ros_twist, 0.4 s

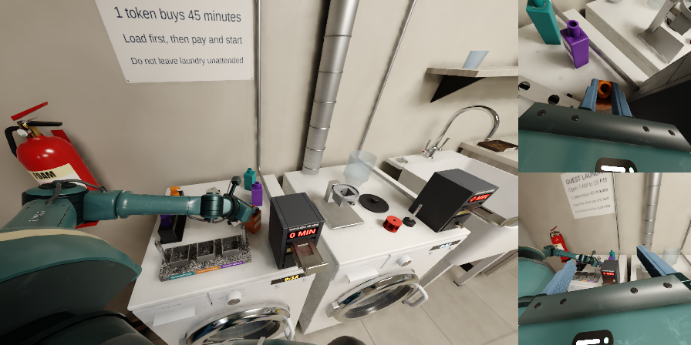R 250 -241 536, 59 80 -7, 81 -59 6, 110. L 514 253 118, 74 -21 -64, -27 -96 0, 24. Base. Head 25 34. Camera 110 37 592, 75 35 -56, 42 -91 0

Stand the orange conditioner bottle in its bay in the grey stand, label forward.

right_twist: {linear: {x: 0.000, y: 0.000, z: 0.000}, angular: {x: 0.00, y: 0.00, z: 0.00}}
right_gripper: {position: 0.110}
left_twist: {linear: {x: 0.000, y: 0.000, z: 0.051}, angular: {x: 0.00, y: 0.00, z: 0.00}}
left_gripper: {position: 0.012}
cmd_vel: {linear: {x: 0.000, y: 0.000}, angular: {z: 0.000}}
head: {pan: 0.00, tilt: 0.00}
